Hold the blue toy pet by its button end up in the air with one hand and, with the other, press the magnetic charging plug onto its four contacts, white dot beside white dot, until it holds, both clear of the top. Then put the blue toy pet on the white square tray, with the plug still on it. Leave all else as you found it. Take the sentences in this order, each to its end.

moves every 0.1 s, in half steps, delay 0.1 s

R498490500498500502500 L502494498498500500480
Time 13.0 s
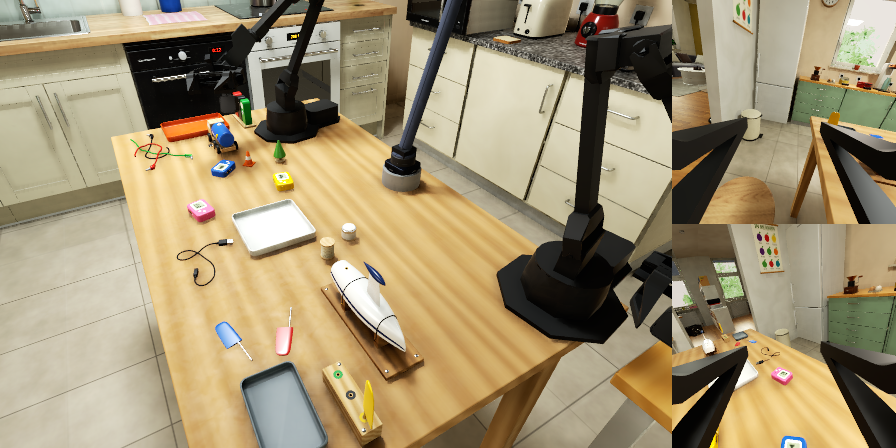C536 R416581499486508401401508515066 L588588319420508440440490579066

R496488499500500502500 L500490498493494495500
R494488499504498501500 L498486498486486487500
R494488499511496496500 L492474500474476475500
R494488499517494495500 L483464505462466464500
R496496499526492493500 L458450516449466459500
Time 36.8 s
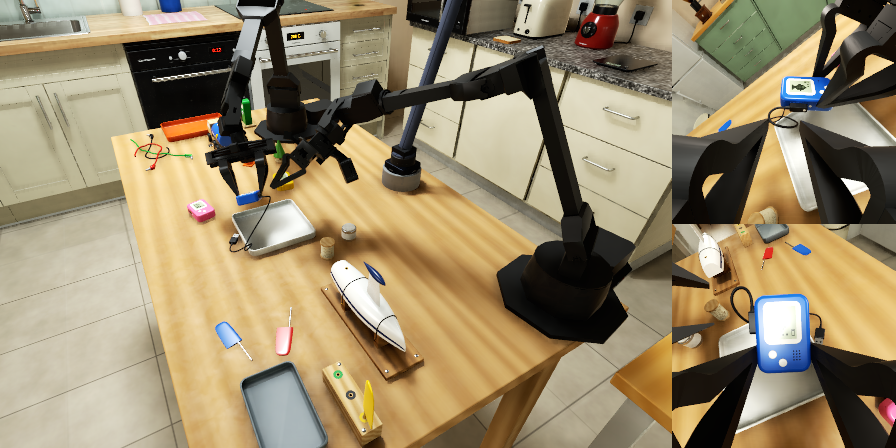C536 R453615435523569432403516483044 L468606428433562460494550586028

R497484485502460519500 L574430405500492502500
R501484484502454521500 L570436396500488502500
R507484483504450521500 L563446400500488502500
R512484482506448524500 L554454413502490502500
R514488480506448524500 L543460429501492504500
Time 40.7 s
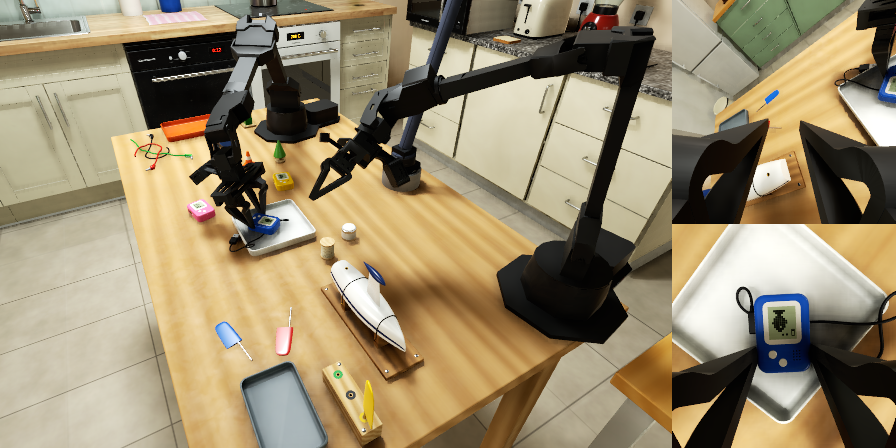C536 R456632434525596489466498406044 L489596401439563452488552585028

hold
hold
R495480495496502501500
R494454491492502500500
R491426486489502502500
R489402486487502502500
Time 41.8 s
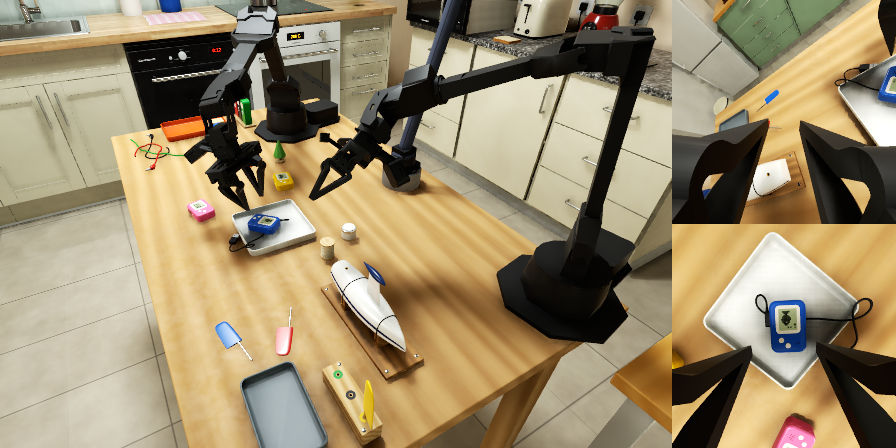C536 R455618437525596488467497406058 L489596401439563452488552585028

R488390573
R491402567
R493420556
R494436542494500501500
R495450527
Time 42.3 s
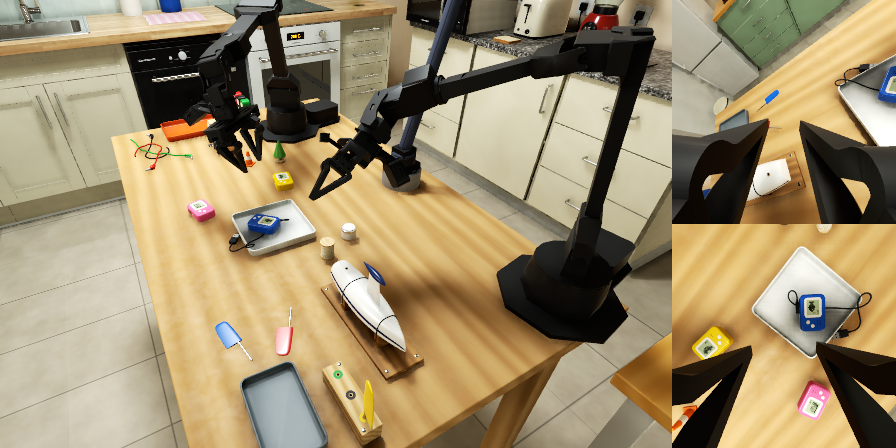C536 R453603450525596488467497406058 L489596401439563452488552585028

hold
hold
hold
hold
hold
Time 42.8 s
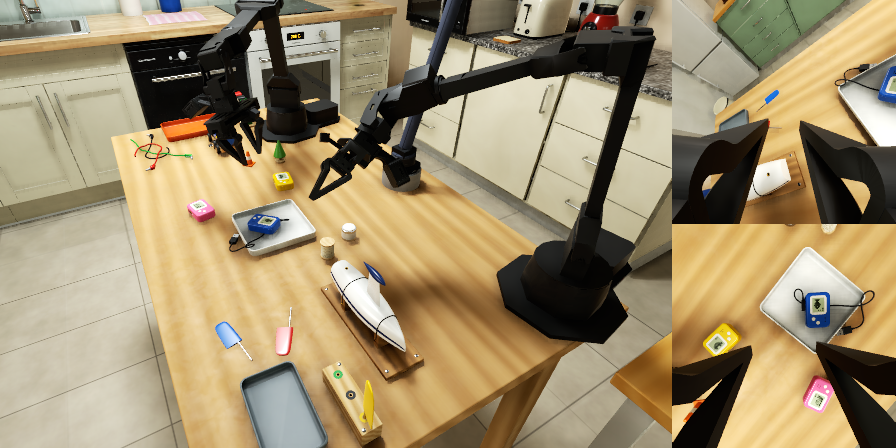C536 R453602452525596488466497406058 L489596401439563452488552585028

hold
hold
hold
hold
hold
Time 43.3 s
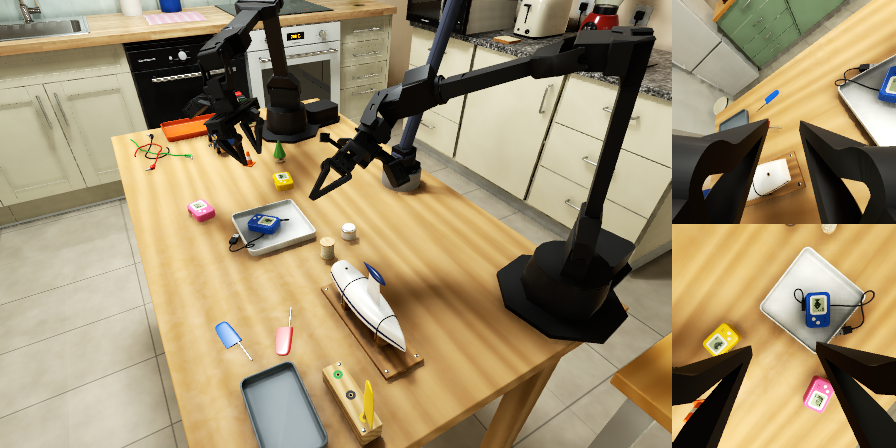C536 R453602452525596488466497406058 L489596401439563452488552585028

done
